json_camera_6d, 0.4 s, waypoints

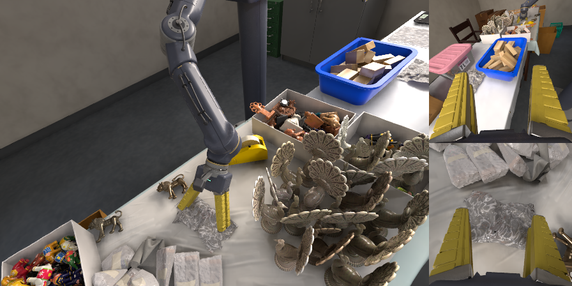R -35 219 635, -25 95 18, -85 -30 43, 109. L 755 -659 980, -38 87 -32, -85 -18 49, 110. Camera 613, -15 -68 -71
{"right": {"position": [-0.035, 0.219, 0.635], "rotation": [-0.468, 0.049, -0.883, -0.849, -0.302, 0.433], "gripper": 0.109}, "left": {"position": [0.755, -0.659, 0.980], "rotation": [-0.368, -0.460, -0.808, -0.851, -0.184, 0.492], "gripper": 0.110}}

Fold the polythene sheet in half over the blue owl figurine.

{"right": {"position": [-0.033, 0.213, 0.640], "rotation": [-0.524, 0.028, -0.852, -0.794, -0.378, 0.476], "gripper": 0.109}, "left": {"position": [0.755, -0.659, 0.980], "rotation": [-0.368, -0.461, -0.808, -0.851, -0.184, 0.492], "gripper": 0.110}}
